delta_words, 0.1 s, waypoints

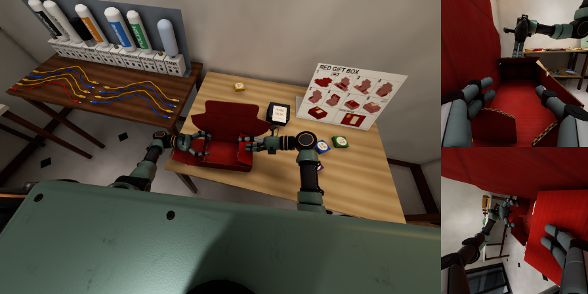R 109 574 319, -89 41 21, 44 88 15, 97, tips 0 -59 145, 12 58 146, -12 53 147. L -65 652 356, 99 6 -8, -9 10 -99, 69, tips 0 44 145, 12 -44 147, -12 -40 147. Base. Camera 739, 0 88 47, 100 0 0

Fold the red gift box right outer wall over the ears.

R right 28 down 3 near 3 tipaway 1 ccw 1 tipleft 5 open 2i500500500m500504500 L down 12 near 2 tipnear 2 open 2t500500500m500496500 B500500500
